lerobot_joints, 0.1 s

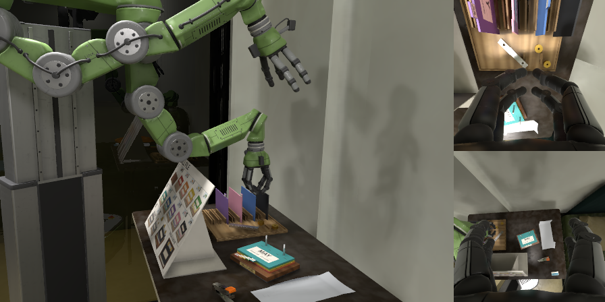R joints -56 57 48 17 151 107 -127, 464 405 564, 23 50 -83, 87 -48 -5, 126, tips 18 -74 147, 18 74 147, -18 74 147, -18 -74 147. L joints 70 2 20 87 132 133 -55, 231 592 165, 4 6 -100, 45 89 7, 8, tips 18 12 146, 18 -12 147, -18 -12 146, -18 12 146. Torso joints 816. Base. Camera 1063 -484 578, -66 72 -20, 73 68 2
{"right_j1.pos": -55.6, "right_j2.pos": 56.6, "right_j3.pos": 48.0, "right_j4.pos": 16.8, "right_j5.pos": 151.4, "right_j6.pos": 106.8, "right_j7.pos": -127.1, "right_grip.pos": 100, "right_thumb_x.pos": 18.4, "right_thumb_y.pos": -73.9, "right_thumb_z.pos": 146.7, "right_index_x.pos": 18.4, "right_index_y.pos": 73.7, "right_index_z.pos": 146.7, "right_middle_x.pos": -18.4, "right_middle_y.pos": 73.7, "right_middle_z.pos": 146.7, "right_ring_x.pos": -18.4, "right_ring_y.pos": -73.7, "right_ring_z.pos": 146.7, "left_j1.pos": 69.8, "left_j2.pos": 2.0, "left_j3.pos": 19.7, "left_j4.pos": 87.4, "left_j5.pos": 132.1, "left_j6.pos": 133.0, "left_j7.pos": -55.5, "left_grip.pos": 6, "left_thumb_x.pos": 18.4, "left_thumb_y.pos": 12.0, "left_thumb_z.pos": 146.2, "left_index_x.pos": 18.4, "left_index_y.pos": -11.6, "left_index_z.pos": 146.6, "left_middle_x.pos": -18.4, "left_middle_y.pos": -12.1, "left_middle_z.pos": 146.5, "left_ring_x.pos": -18.4, "left_ring_y.pos": 11.6, "left_ring_z.pos": 146.4, "t1.pos": 815.7, "forward.pos": 0.0, "left.pos": 0.0, "turn_left.pos": 0.0}

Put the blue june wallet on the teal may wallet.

{"right_j1.pos": -55.6, "right_j2.pos": 56.9, "right_j3.pos": 47.7, "right_j4.pos": 16.7, "right_j5.pos": 151.4, "right_j6.pos": 106.8, "right_j7.pos": -127.1, "right_grip.pos": 100, "right_thumb_x.pos": 18.4, "right_thumb_y.pos": -73.8, "right_thumb_z.pos": 146.7, "right_index_x.pos": 18.4, "right_index_y.pos": 73.6, "right_index_z.pos": 146.7, "right_middle_x.pos": -18.4, "right_middle_y.pos": 73.6, "right_middle_z.pos": 146.7, "right_ring_x.pos": -18.4, "right_ring_y.pos": -73.6, "right_ring_z.pos": 146.7, "left_j1.pos": 77.1, "left_j2.pos": 8.1, "left_j3.pos": 18.5, "left_j4.pos": 80.2, "left_j5.pos": 131.8, "left_j6.pos": 132.0, "left_j7.pos": -63.0, "left_grip.pos": 6, "left_thumb_x.pos": 18.4, "left_thumb_y.pos": 12.3, "left_thumb_z.pos": 146.3, "left_index_x.pos": 18.4, "left_index_y.pos": -11.9, "left_index_z.pos": 146.8, "left_middle_x.pos": -18.4, "left_middle_y.pos": -12.5, "left_middle_z.pos": 146.6, "left_ring_x.pos": -18.4, "left_ring_y.pos": 12.0, "left_ring_z.pos": 146.5, "t1.pos": 815.3, "forward.pos": -0.1, "left.pos": -0.1, "turn_left.pos": 0.0}
